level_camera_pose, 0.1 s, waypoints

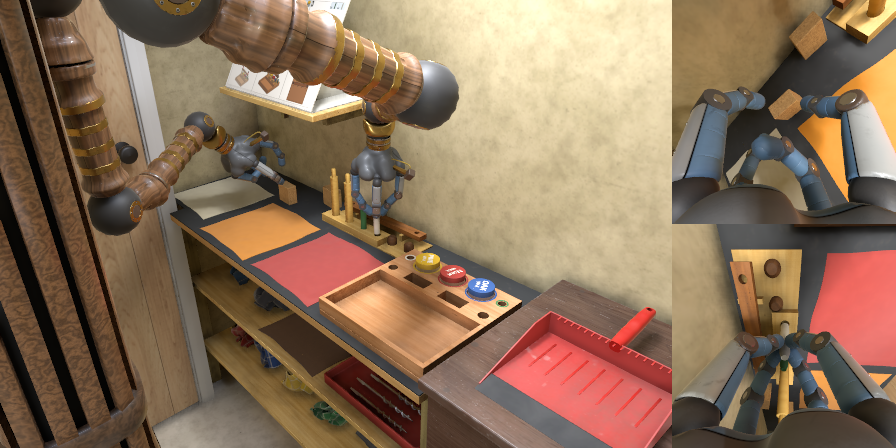R 74 632 1310, -3 99 10, -99 -4 9, 10, tips 0 -13 179, 15 0 179, 0 17 179, -15 0 178. L -229 630 1571, 57 71 42, 59 0 -80, 70, tips 0 45 179, 50 0 179, 0 -45 179, 26 0 114. Base. Camera 1531, -2 46 89, 100 5 0
R519658577497599510401496509010t500500500i500500500m500500500r500500500 L443658643557571542559500420070t500500500i500500500m500500500r500500500 B500500500

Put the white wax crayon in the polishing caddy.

R520650573496599509401496509000t500509495i487500493m501487493r512500494 Li501500500m500499501
